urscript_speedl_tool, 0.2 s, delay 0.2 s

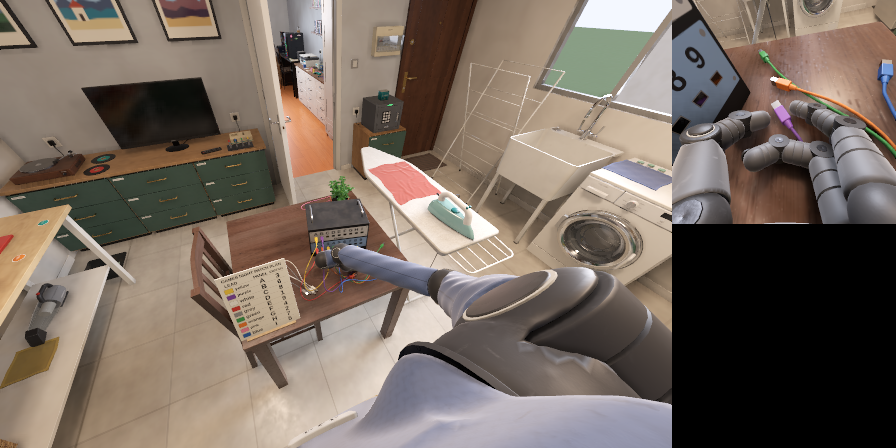R 127 978 753, 70 57 43, 37 22 -90, 2, tips 0 -29 169, 15 16 178, -15 -25 119. Base. Camera 1737, 0 69 72, 100 0 0

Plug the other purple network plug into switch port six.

speedl(in_tool([-0.002, -0.010, -0.005, 0.00, 0.00, 0.00]), a=5)
rq_move(251)
set_thumb([0.000, 0.000, 0.000])
set_index([0.000, 0.000, 0.000])
set_middle([0.000, 0.000, 0.000])
set_base([0.000, 0.000, 0.00])
